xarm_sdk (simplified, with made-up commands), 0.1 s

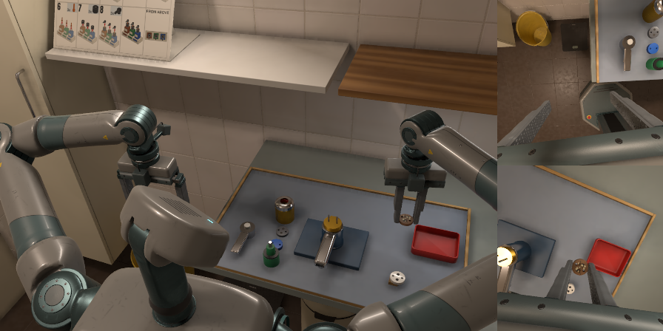R 564 -354 122, 0 0 -100, 13 -99 0, 33. L 401 226 175, 0 0 -100, 0 -100 0, 128. Camera -311 -288 965, 73 28 -62, 29 -95 -8
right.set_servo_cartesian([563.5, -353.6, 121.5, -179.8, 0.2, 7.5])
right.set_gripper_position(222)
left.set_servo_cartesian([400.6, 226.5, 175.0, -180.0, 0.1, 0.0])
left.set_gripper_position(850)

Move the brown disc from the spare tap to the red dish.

right.set_servo_cartesian([573.3, -408.9, 88.0, -180.3, 0.1, 1.0])
right.set_gripper_position(0)
left.set_servo_cartesian([400.8, 226.5, 174.9, -179.9, 0.1, 0.0])
